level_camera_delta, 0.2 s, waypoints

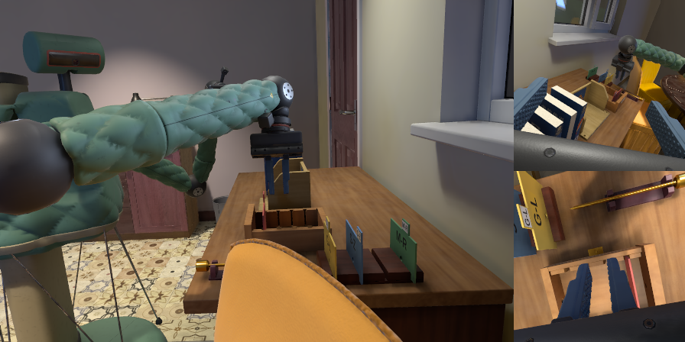R 35 194 713, -1 94 -33, -100 0 4, 19. L -90 -32 1353, 44 7 -90, -90 -3 -44, 110. Base. Camera 337, -1 21 98, 100 7 0

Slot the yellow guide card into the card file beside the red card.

R531504457500500500500 L500500500500500500500 B500500500
